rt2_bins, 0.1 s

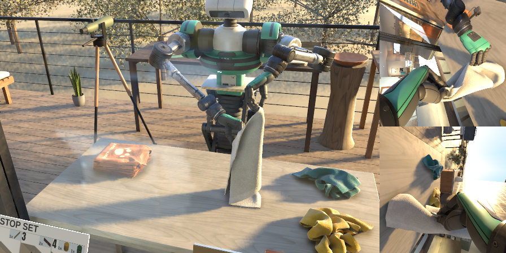R 538 154 1007, 70 30 -65, -39 92 0, 0, tips 16 38 124, 22 51 126, 3 49 127, -13 47 122, -28 49 110. L 595 234 1196, 46 18 -87, -19 98 10, 0, tips 17 -40 124, 22 -52 126, 3 -47 126, -12 -48 122, -27 -47 109. Base. Camera 1795 398 1733, -84 -30 -45, -32 95 -4

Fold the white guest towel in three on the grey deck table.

0 129 119 136 127 130 127 255 128 128 128 128 128 128 128 128 128 128 128 128 128 128 128 129 126 130 125 127 130 255 128 128 128 128 128 128 128 128 128 128 128 128 128 128 128 128 128 128
